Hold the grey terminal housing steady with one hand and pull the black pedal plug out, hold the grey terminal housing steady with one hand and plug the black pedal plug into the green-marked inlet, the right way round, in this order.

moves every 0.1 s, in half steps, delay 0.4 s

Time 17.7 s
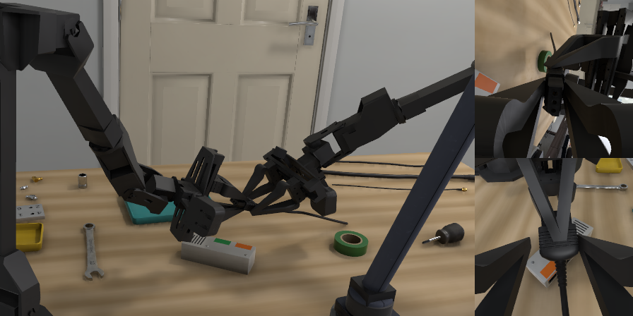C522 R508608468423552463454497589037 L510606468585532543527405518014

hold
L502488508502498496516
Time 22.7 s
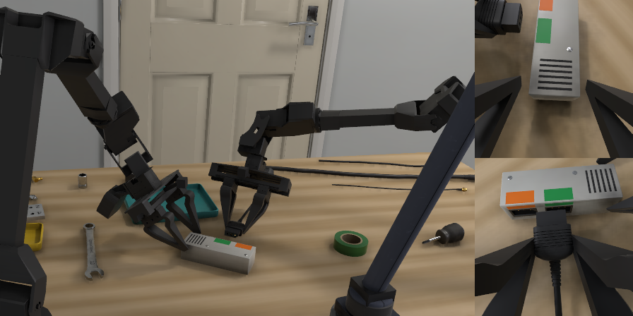C522 R505626478477576439405495529030 L487628468561577478472495404058

hold
hold
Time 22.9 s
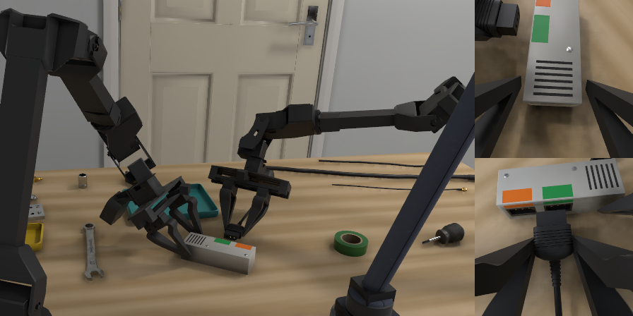C522 R505627478477577440405495530030 L488630468561576478471495404058

L504498502502500498460
L504498502502500498460
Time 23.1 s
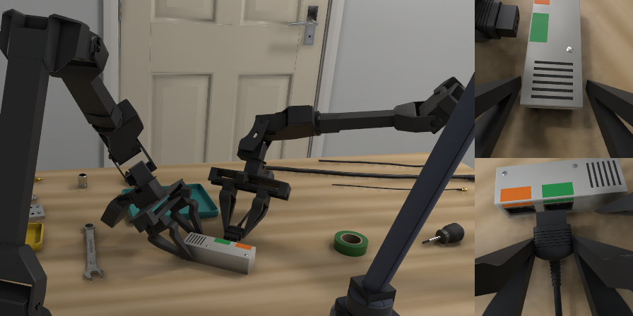C522 R504628478477577440405495530030 L488631467561576478472495404058

L504498502502500500460
L504498500500500500460
L504498500500500500490
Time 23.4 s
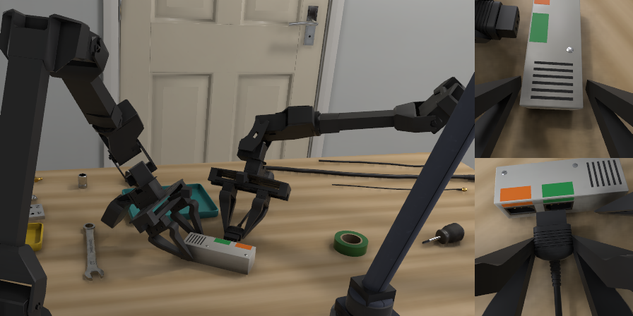C522 R504628478477577440405495530030 L488631467561576478472495404058

L504498500500500500490
R494490496 L502496502500500500490
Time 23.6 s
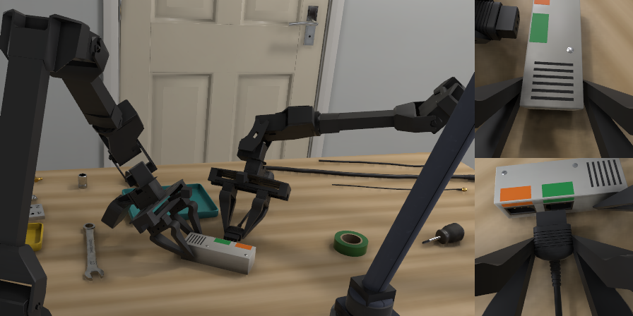C522 R504628478477577440405495530030 L489631467561576478471495404043

R488492494 L500494504502500500500
R482492489502502504500 L500496504
R478486489502500506500 L498500502500500502500
R478482489502500508500 L496502500
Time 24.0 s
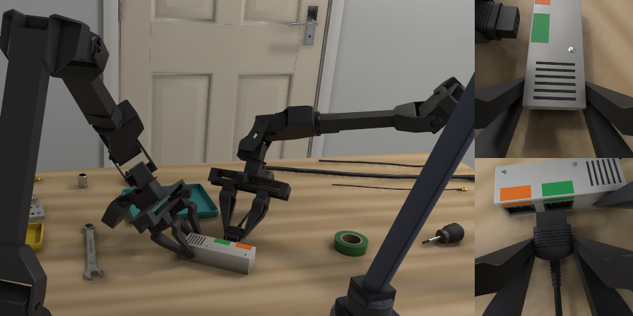C522 R505628478477577440405495530030 L489631467561576478471495404042

hold
hold
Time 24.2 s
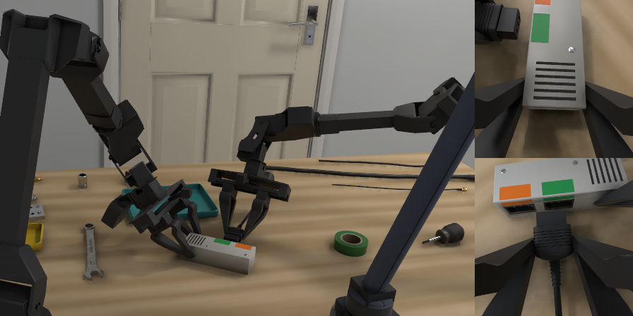C522 R505629478478577440405496531030 L489631467561576478471495404042

hold
hold
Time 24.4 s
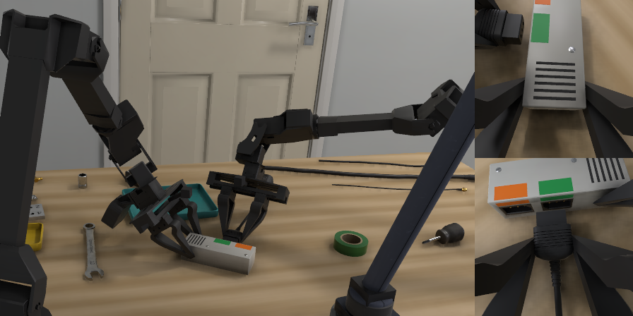C522 R504629477478577441405496531030 L489631467561576478471495404042

R488480496500500506500
R488480494500498504500
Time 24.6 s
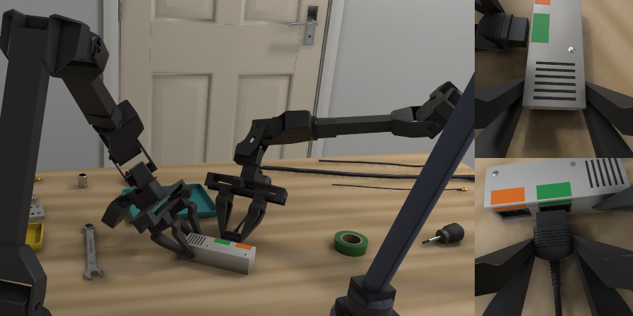C522 R503630476477577441405496531030 L489631467561576478471495404042

R486482489 L494502502500498502500
R487482485 L494502506
R487482481 L494502506500496502500
R487482479500498504500 L494500508
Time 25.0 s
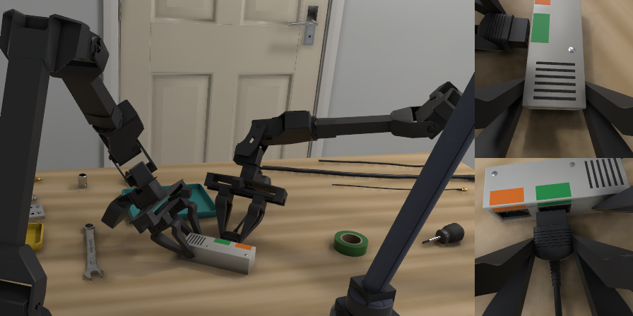C522 R503630476477577441405495531030 L489631467561576478471495404042

R489482478
hold
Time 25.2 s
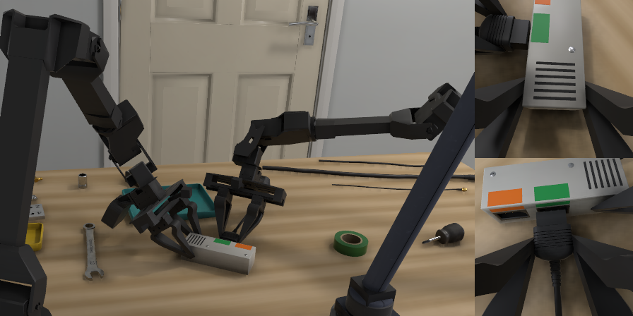C522 R502630476478577440405496530030 L489631467561576478471495404042

hold
hold
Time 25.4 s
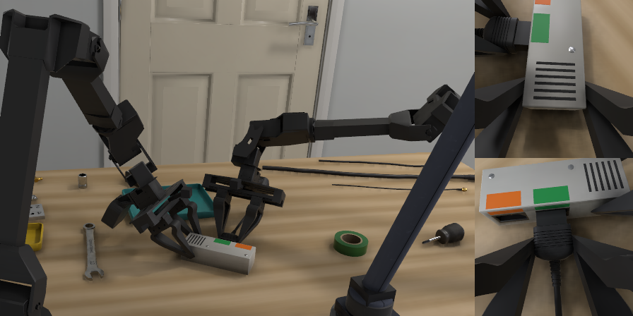C522 R502630475478577441405496530030 L489631467561576478471495404042

R491476468498490508500
R490474452498486510500
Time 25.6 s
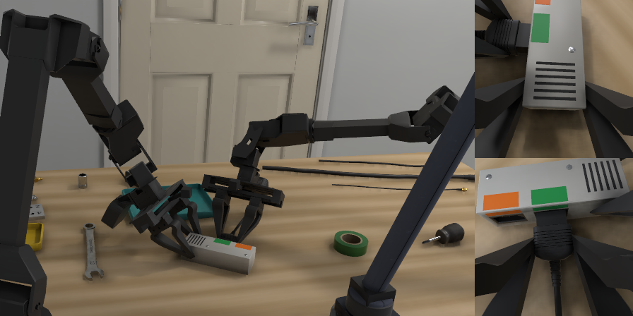C522 R502630475478577441405496531030 L489631467561576478471495404042

R487472433496486510500 L494500512500494502500
R487470413496486510500 L493500516500492502500
R489468383494484508500 L491498522500488502500
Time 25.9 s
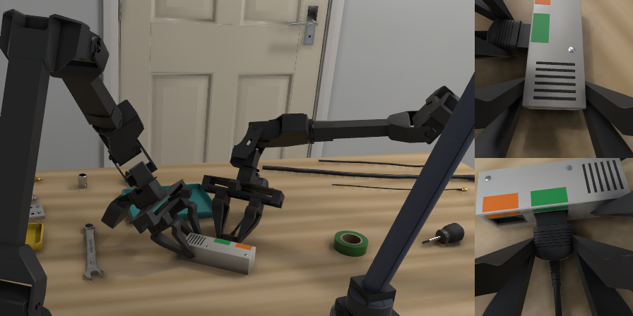C522 R502630475478577441405496531030 L489631467561576478471495404042

R490464355494480508500 L491496528500486502500
R492452342494478510500 L491494530500484502500
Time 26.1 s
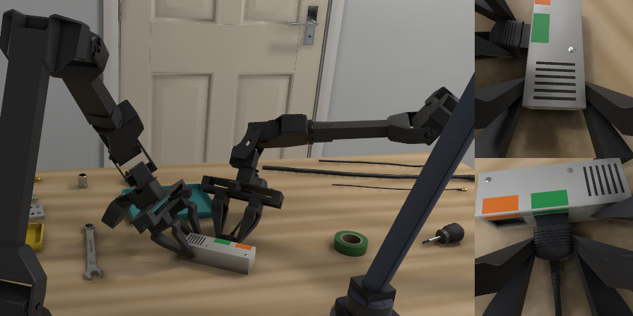C522 R501630474478577440405496530030 L489631467561576478471495404042

R494442336 L491494532500482502500
R496452336494474510500
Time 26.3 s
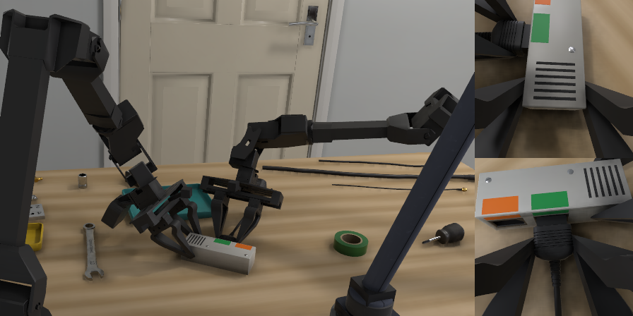C522 R501630474478577440404495529030 L489631467561576478471495404042

R498460336494472508500
R498452336494476510500
